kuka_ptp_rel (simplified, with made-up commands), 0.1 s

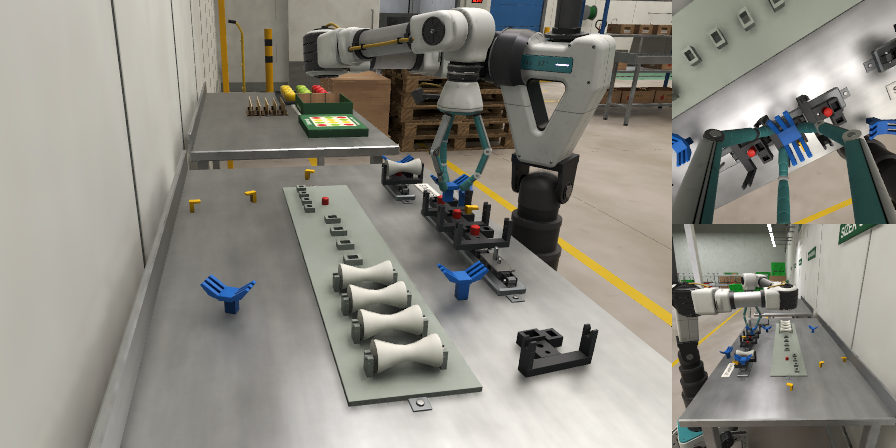R joints 95 31 -80 118 -85 100 91, 378 -24 118, 1 0 -100, -100 7 -1, 36, tips 0 -22 199, 25 15 200, -20 10 198. Torso joints 294. Base. Camera 1278 548 438, -66 -66 -37, -71 70 2

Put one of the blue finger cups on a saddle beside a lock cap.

PTP_REL {A1 -0.10, A2 -0.03, A3 -0.06, A4 0.21, A5 -0.11, A6 -0.06, A7 0.21}
GRIP(21.6)
